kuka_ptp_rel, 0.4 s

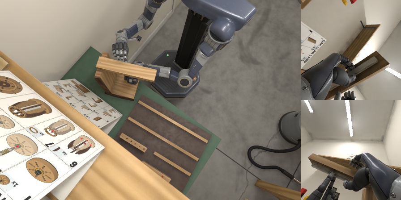R joints 45 19 -52 106 132 -34 -94, 498 -48 1181, 62 79 -1, 1 0 100, 54, tips 15 13 125, 20 82 125, 4 82 125, -12 82 121, -27 84 109. L joints -5 39 -62 63 -108 -93 -85, 510 27 1160, 1 2 100, -86 -51 2, 12, tips 16 -33 125, 24 -60 125, 7 -60 125, -11 -43 56, -22 -42 51. Torso joints 584. Base. Camera 714 353 2103, -17 -17 -97, -71 71 0

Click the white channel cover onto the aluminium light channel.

R: PTP_REL {A1 -9.85, A2 3.67, A3 3.88, A4 -4.63, A5 4.74, A6 4.04, A7 -6.51}
R: GRIP(54.3)
L: GRIP(0.0)
